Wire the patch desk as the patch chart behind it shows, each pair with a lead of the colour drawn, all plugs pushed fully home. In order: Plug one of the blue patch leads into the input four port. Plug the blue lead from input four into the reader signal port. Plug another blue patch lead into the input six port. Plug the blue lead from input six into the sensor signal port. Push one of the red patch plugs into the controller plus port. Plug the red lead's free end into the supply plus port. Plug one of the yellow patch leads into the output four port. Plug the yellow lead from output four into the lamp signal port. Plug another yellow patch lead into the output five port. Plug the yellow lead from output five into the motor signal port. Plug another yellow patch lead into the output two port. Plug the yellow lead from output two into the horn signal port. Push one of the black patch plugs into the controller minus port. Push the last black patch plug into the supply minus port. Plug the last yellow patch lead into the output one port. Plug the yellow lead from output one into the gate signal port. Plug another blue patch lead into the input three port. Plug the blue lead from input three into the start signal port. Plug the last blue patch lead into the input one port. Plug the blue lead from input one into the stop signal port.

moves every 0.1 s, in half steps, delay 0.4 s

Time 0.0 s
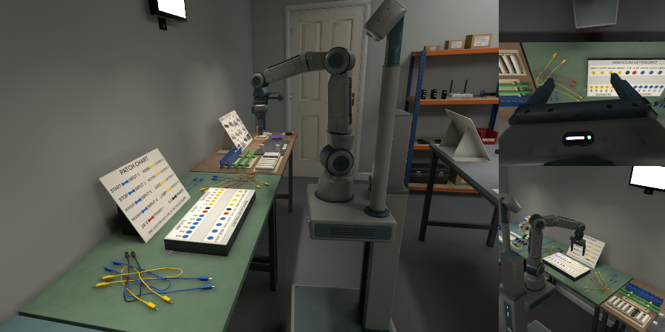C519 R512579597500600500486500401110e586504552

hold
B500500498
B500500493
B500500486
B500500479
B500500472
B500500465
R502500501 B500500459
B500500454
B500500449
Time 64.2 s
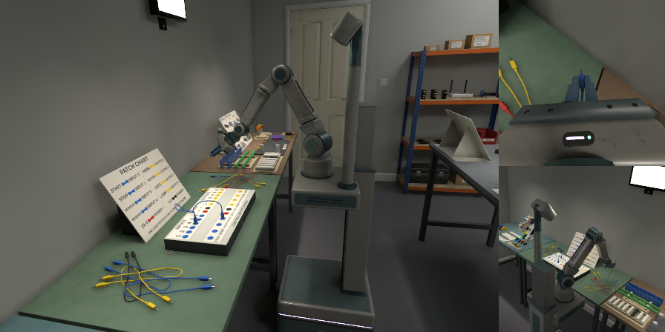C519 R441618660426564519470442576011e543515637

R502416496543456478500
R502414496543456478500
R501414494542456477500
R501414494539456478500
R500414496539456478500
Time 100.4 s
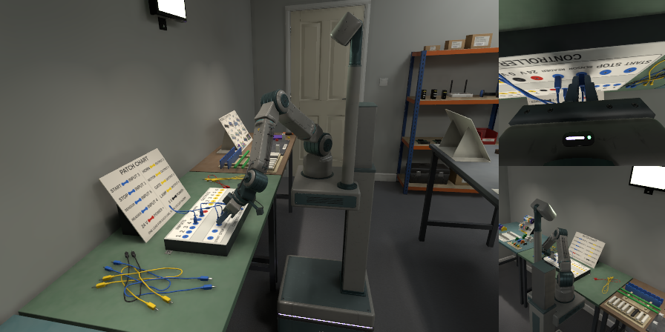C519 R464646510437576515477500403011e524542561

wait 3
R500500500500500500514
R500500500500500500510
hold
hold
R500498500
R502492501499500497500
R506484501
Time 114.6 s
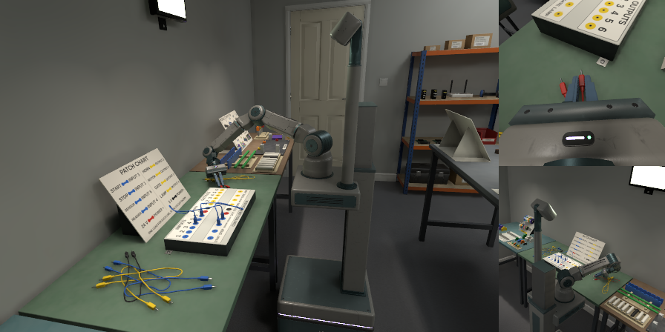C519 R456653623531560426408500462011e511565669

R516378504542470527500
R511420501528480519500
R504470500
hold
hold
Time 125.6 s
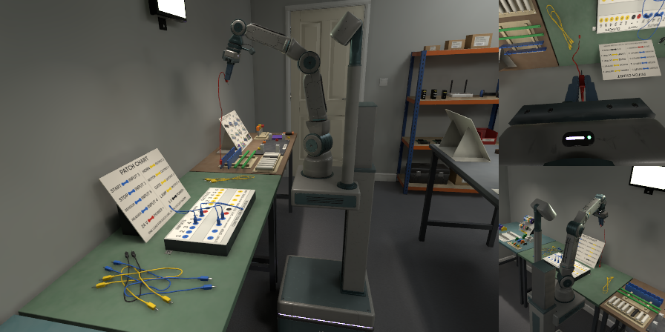C519 R472519627470595507478500403011e568504616

hold
hold
hold
hold
hold
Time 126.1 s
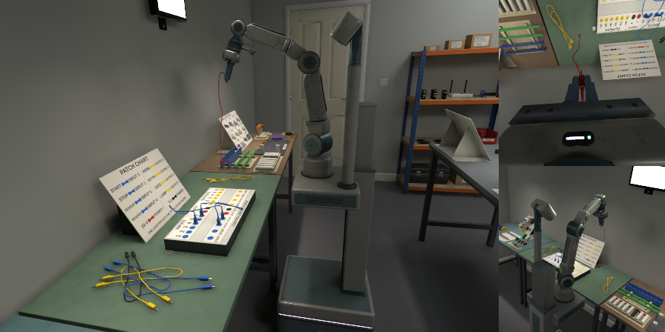C519 R472519627470595507478500403011e568504616

hold
hold
hold
hold
hold
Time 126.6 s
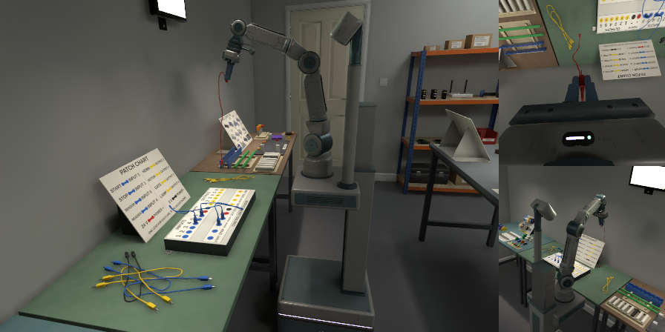C519 R472519627470595507478500403011e568504616

hold
hold
hold
hold
R501502503
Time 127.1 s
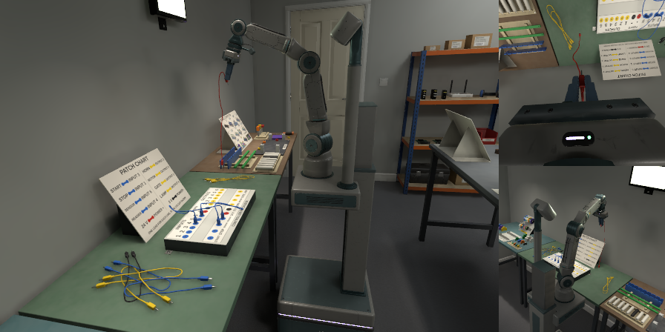C519 R472519627470595507478500403011e568504616

R503508508
R505516516499500497500
R508526523500500496500
R508532527498500495500
R509536525498500495500
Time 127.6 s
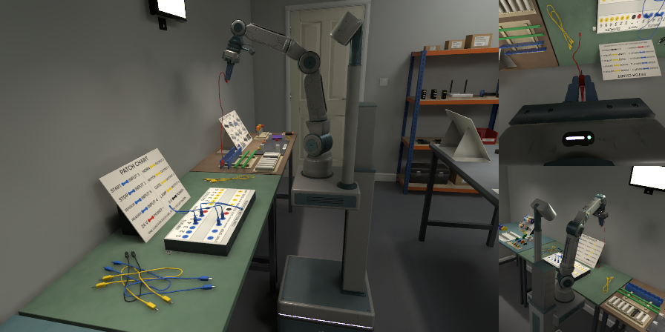C519 R473520627470595507478500403011e568504616

R508538523499500493500
R508542520499502493500
R507546517499500493500
R505548512498500495500
R503550506498500495500
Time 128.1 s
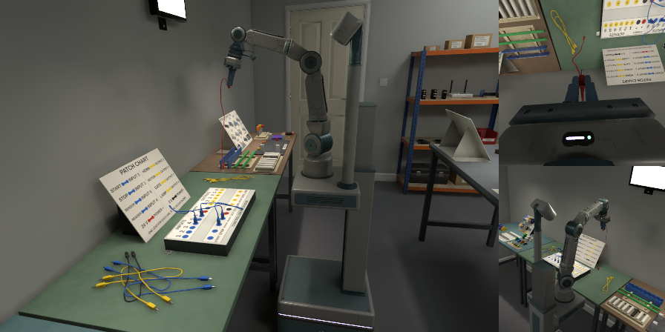C519 R475529634475597506478500402011e570504615

R503554504500500496500
R503556499500500496500
R499556488498500495500
R492556476
R486554459
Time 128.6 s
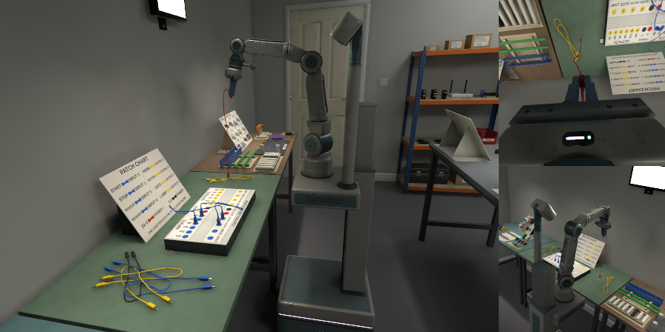C519 R476542637480598505477500403011e571504615

R482550439
R477554420
R471564408
R470570403
R471570401e456508524
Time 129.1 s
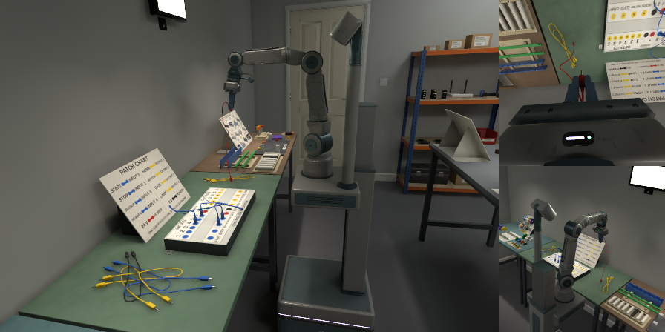C519 R474557628483598504477500403011e571504614

R470570398e444512529
R469570400e433516524
R469568396e424520512
R471566397e420526501
R470566398500500504500
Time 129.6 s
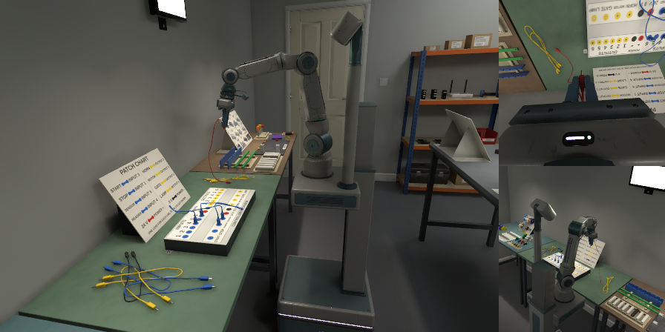C519 R466576602483598505477501403011e560506619

R469564400502500513500
R470562398504500522500
R471562397507500531500
R468562397506500535500
R469564400506500535500
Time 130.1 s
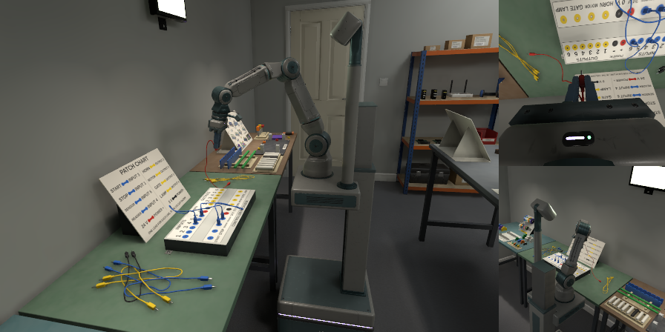C519 R457594574479598505477501403011e540513618

R473572409507500533500e457536423
R476582422507500531500e457542423
R481588447505500521500e460544434
R489590469503498511500e463542451
R495580488
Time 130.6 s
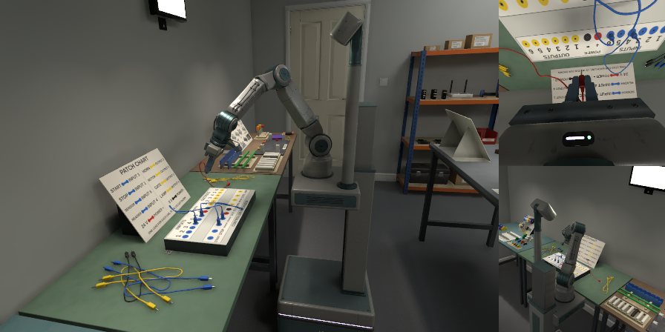C519 R450612547453587512477500403011e528520599

R498566499499500502500
R499548502
R499534502
R499524502
R501516503
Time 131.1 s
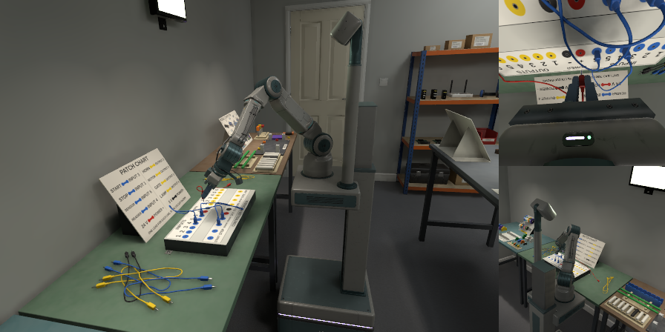C519 R447634539444582513477500403011e519531587

R502506501
hold
hold
R500500500
R500504500
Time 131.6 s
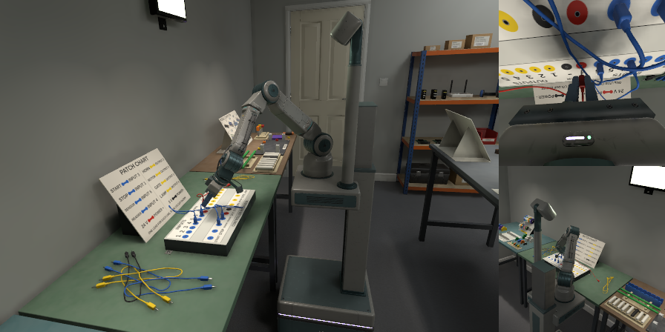C519 R447640539444582513477500403011e517533585

R503508499
R503510499
R503510499
R500512500
R500512500
R500512500
R500512500
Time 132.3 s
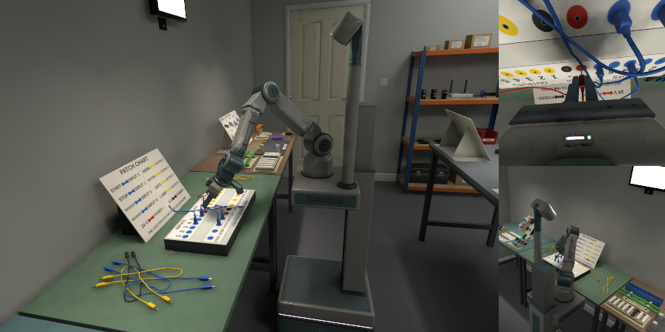C519 R447642538444582513477500403011e516534584

R500514500
R500514500
R500518500
R499520502
R499522502
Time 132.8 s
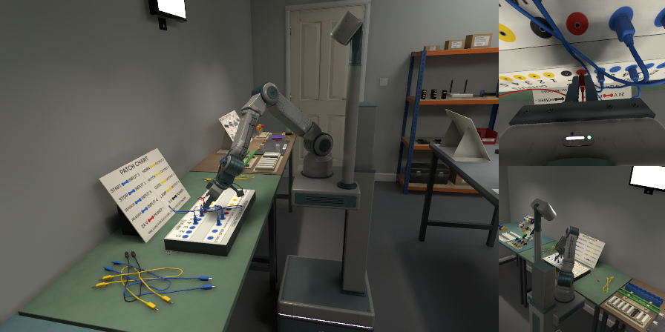C519 R447644538444582513477500403011e516535583

R499522502
R500526500
R498502499501500498500
hold
R498502499499500497500
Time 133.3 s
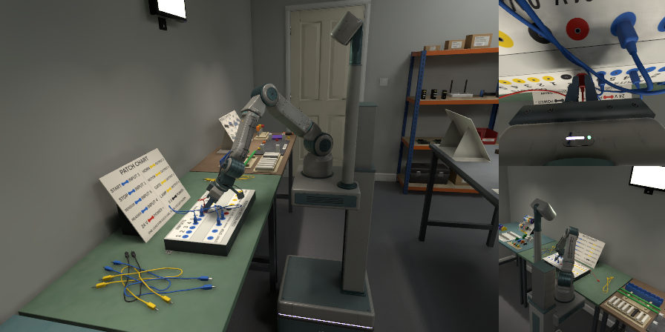C519 R447646538443581513477500403011e515536582

hold
hold
hold
R500500500
hold
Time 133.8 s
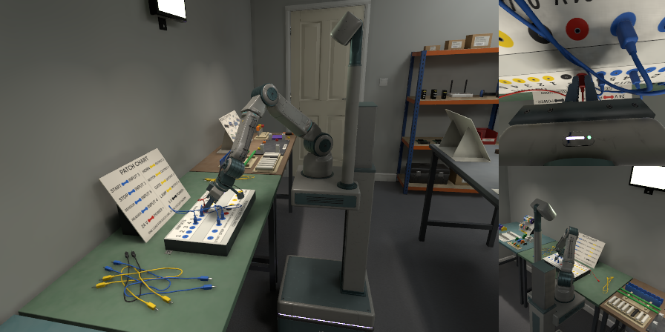C519 R447646538443581513477500403011e515536582

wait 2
R500500500500500500515
R500500500500500500510
hold
R502496501
R503490499
R507480499499500497500
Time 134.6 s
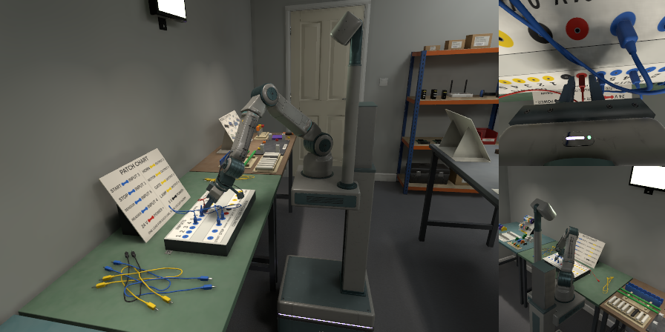C519 R447646538443581513477500403021e515536582

R510468498
R512456499500500500500
R514450499500500500506
R510450498500500500500
R504452502
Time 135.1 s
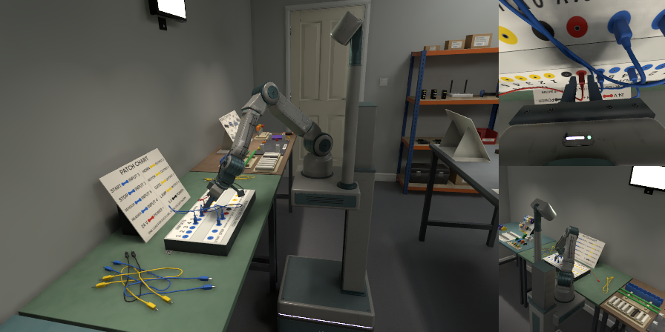C519 R449642538444582513477500403021e517534583

R504454522500496496500
R506454548498492490500
R508466574497484480500
R510484584495478470500
R510498589496472464500e493492603
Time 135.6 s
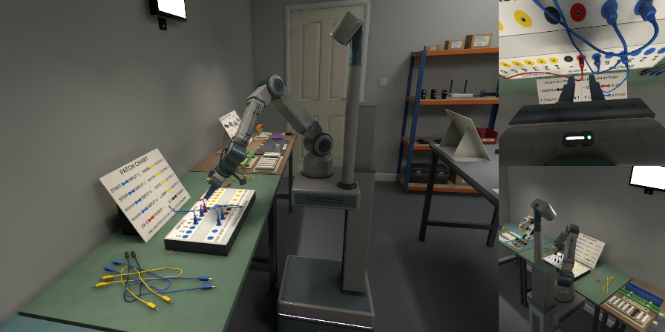C519 R451629539445583512478500402027e523526589

R510504589497470462500e482508608
R511508591499468459500
R512508590502468458500
R512508590506468458500
R513508588508468459500
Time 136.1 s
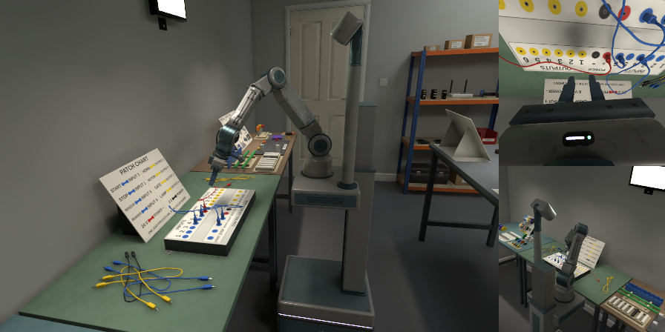C519 R454625561467594501499501400027e525521613

R512510585510470460500
R510508584511472463500e465544540
R510508584514470465500e467542532
R512508585516470465500
R511508583519470465500
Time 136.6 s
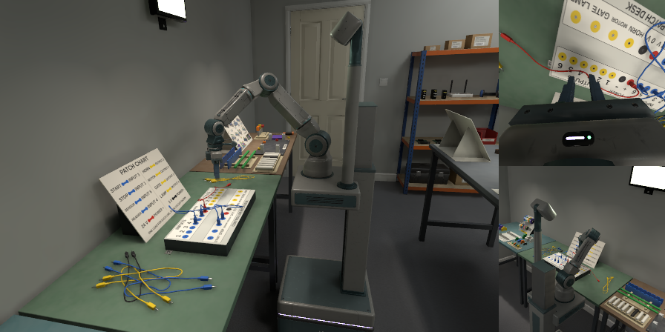C519 R457627585504600502529500404027e518530632

R512508581520470466500
R513510588525468466500
R513510600529466466500e471534499
R514518602532464465500e472536497
R512532601536462467500e470540493
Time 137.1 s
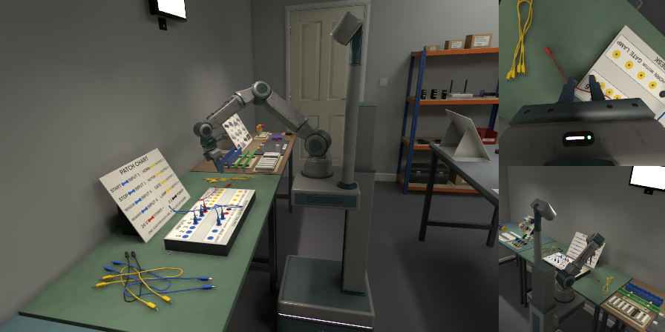C519 R460628607533592521554499416027e510539637

R511558583535464471500
R507582560533470477500
R505586534521480486500
R501578512510490494500
R501558503
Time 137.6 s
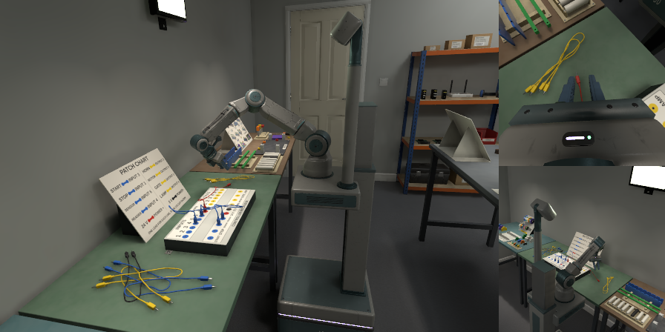C519 R463636633545568557578500438027e502550636

R500540500502498501500e488528501
R500520500e495514504
hold
hold
hold
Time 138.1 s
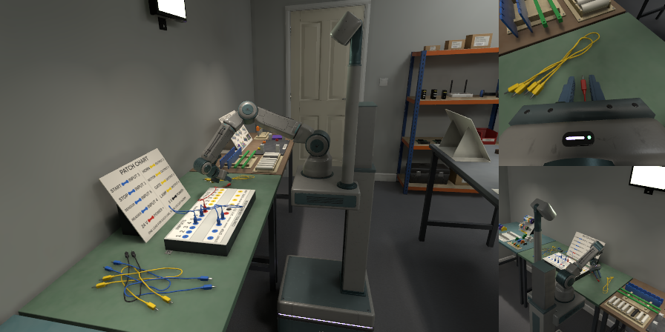C519 R464654637544559568584500446027e495562633

R501502498
R504504500500498500500
R505508503
R504510502500498500500
R502512501
R500512500
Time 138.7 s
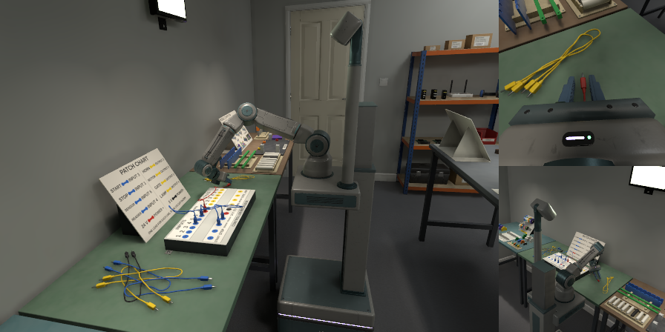C519 R464655637543559568584500446027e494563633

R500512500
R500512500
R500510500
R500510500
R500512500
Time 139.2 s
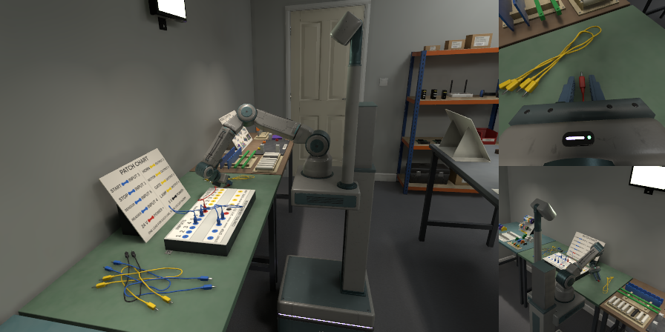C519 R465658638543559569585500447027e494565633

R500500500
hold
hold
hold
hold
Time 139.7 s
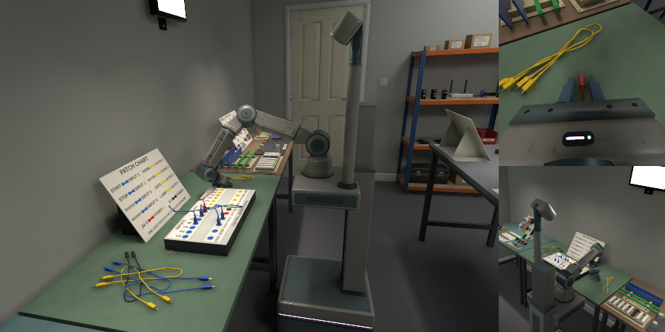C519 R465659637543558569585500447027e493566633

hold
R500500500500500500473
hold
hold
hold
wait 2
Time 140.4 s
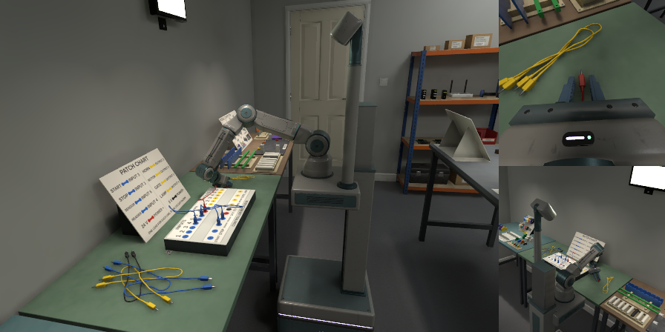C519 R465659637543559569585500447011e493565633

R498484490
R496466478499500502500
R494434465494504503500
R495408459489512508500
R497392467481520515500e543426521
R498388478474528520500
R499386484469532524500
